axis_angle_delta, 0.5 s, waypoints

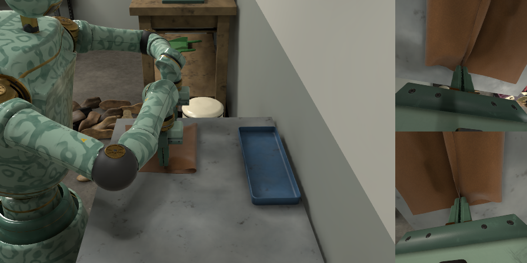R 460 -82 26, 0 0 -100, 100 2 0, 2. L 470 135 24, 0 -1 -100, -100 -2 0, 3. Base. Camera 568 -981 704, -1 84 -54, 100 2 0

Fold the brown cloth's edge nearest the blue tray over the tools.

right position: 0.1 0.0 0.0; rotation: 0.99 0.14 0.01 0.5; gripper: 1.6
left position: 0.0 0.0 -0.1; rotation: -0.62 0.20 0.76 0.1; gripper: 1.6
base: 0.0 0.0 0.0
